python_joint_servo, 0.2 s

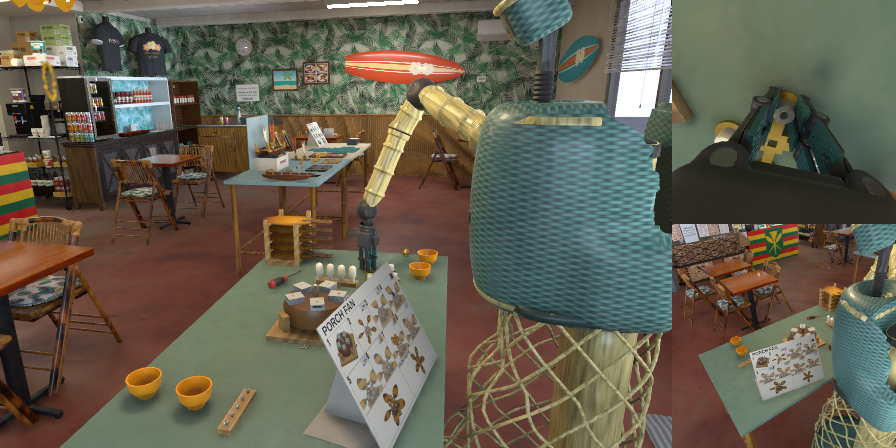R joints 127 48 -6 107 -67 -23 51, 565 -557 788, -1 1 -100, -49 -87 -1, 23. Torso joints 729. Base. Camera 246 1259 1491, 23 -93 -27, -97 -23 -2
arm.servo_j([2.215, 0.829, -0.096, 1.870, -1.164, -0.406, 0.885])
arm.gripper.move(0.023)
torso.move(0.729)
base.move(0.000, 0.000, 0.000)

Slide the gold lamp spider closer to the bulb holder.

arm.servo_j([2.215, 0.832, -0.093, 1.868, -1.160, -0.411, 0.881])
arm.gripper.move(0.042)
